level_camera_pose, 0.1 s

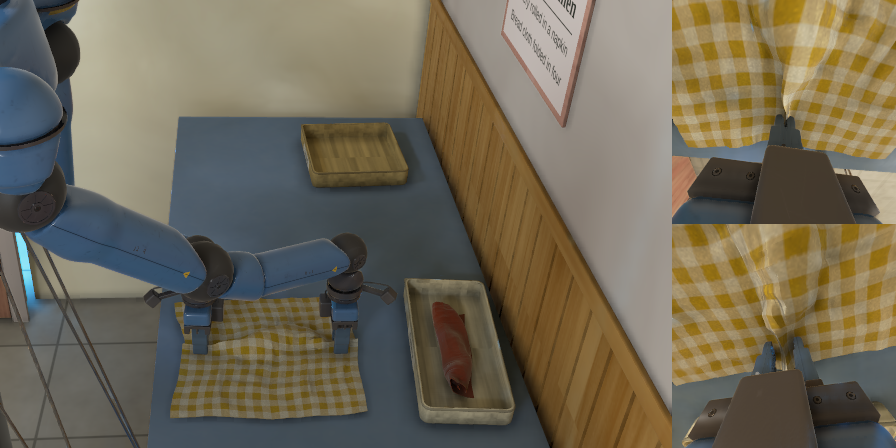R 82 1188 1302, 1 100 0, -9 0 100, 28. L -194 1188 1270, 0 100 0, 2 0 -100, 3. Base. Camera 1201, 4 57 82, 100 -6 0
R520797576501600500491500600028 L452797567500600500502500400003 B500500500

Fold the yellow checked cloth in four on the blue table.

R519798575499600500491500600018 L452797567500600500502500400006
